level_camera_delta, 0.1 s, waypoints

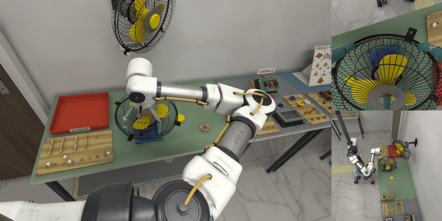R -63 605 501, 0 99 13, -85 -7 53, 151, tips 0 -81 200, 69 40 200, -73 43 200. Base. Camera 1601, 4 72 69, 100 -6 0

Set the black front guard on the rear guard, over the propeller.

R500469500500500499506t500496500i504502500m499501500 B500500500
